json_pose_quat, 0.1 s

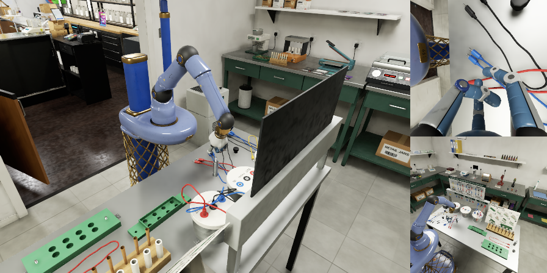R 426 14 66, -41 22 -89, 78 -41 -46, 25, tips 0 28 102, 15 9 147, -15 8 147. Base. Camera 1103 -832 794, -56 65 -51, 75 66 2
{"arm": {"position": [0.426, 0.014, 0.066], "rotation": [0.206, -0.831, -0.502, 0.122], "gripper": 0.025, "thumb": [0.000, 0.028, 0.102], "index": [0.015, 0.009, 0.147], "middle": [-0.015, 0.008, 0.147]}, "base": [0.000, 0.000, 0.000]}

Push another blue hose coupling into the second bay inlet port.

{"arm": {"position": [0.417, 0.015, 0.055], "rotation": [0.207, -0.835, -0.496, 0.121], "gripper": 0.026, "thumb": [0.000, 0.029, 0.103], "middle": [-0.014, 0.009, 0.146]}}
